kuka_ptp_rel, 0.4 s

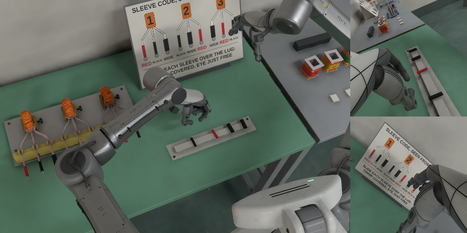R joints 67 76 -29 102 -104 93 -143, 599 -314 306, 0 0 -100, 100 0 0, 104, tips 9 -10 133, 25 112 135, 7 113 135, -11 113 131. L joints 75 24 -63 92 100 -66 -12, 546 -138 66, -26 2 -96, 5 100 1, 8, tips 17 -34 122, 18 -69 124, 7 -47 80, -11 -43 71. Torso joints 640. Base. Camera 8 316 1211, 44 -30 -85, -49 -87 6

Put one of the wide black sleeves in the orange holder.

R: PTP_REL {A1 0.22, A2 -0.10, A3 -0.05, A4 -0.08, A5 -0.01, A6 0.17, A7 0.01}
L: PTP_REL {A1 3.11, A2 -9.02, A3 -3.37, A4 -5.83, A5 -2.99, A6 3.89, A7 3.87}
L: GRIP(8.1)
SET_torso({t1 -1.0})
